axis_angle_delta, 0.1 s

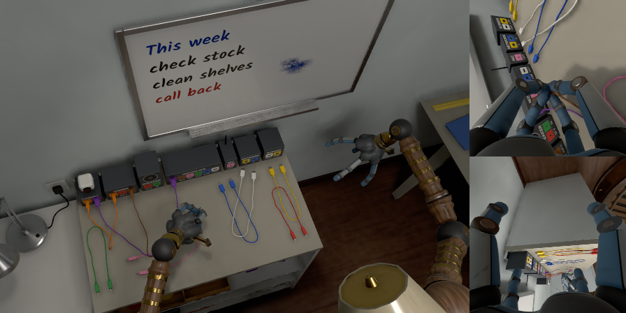R 744 -404 95, 9 49 -86, -59 73 35, 195, tips 0 -110 179, 109 0 179, 0 109 179, -109 0 179. L 713 243 76, 59 -53 -61, -79 -24 -56, 6, tips 0 17 177, 8 3 172, -2 -8 172, -16 -4 177. Base. Camera 67 357 1755, 44 -17 -88, -29 -96 4

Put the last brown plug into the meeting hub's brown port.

right position: 0.0 0.0 0.0; thumb: 0.0 0.0 0.0; middle: 0.0 0.0 0.0; ring: 0.0 0.0 0.0
left position: 1.8 0.4 0.0; rotation: 0.00 0.01 1.00 9.5; gripper: 0.0; thumb: 0.0 -1.8 -1.1; index: -1.6 -0.3 -1.1; middle: 0.2 1.6 -1.1; ring: 2.7 0.9 -1.7
base: 0.0 0.0 0.0
